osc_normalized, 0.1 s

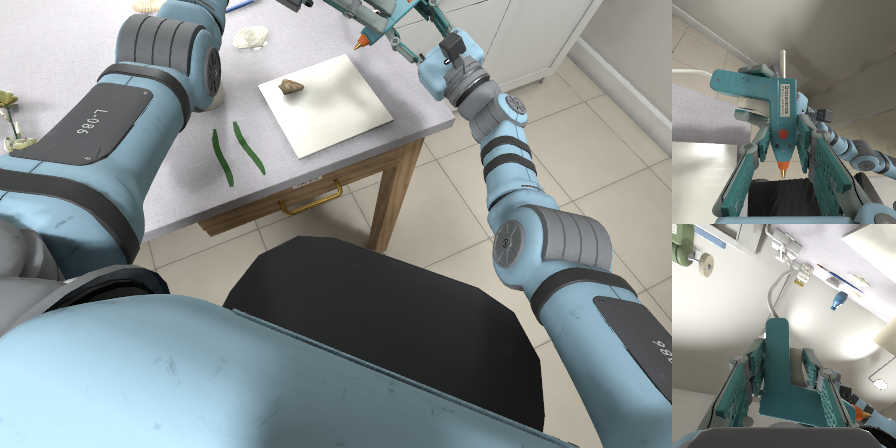R 625 121 921, 55 82 17, -69 56 -46, 47. L 564 149 947, 10 -91 -41, -54 -40 74, 32. Camera 78 22 1296, 40 15 -90, 36 -93 0

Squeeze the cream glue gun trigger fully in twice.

[0.000, 0.000, 0.000, 0.000, 0.000, 0.000, 0.03, -0.003, -0.003, 0.004, 0.000, 0.000, 0.000, 0.67]
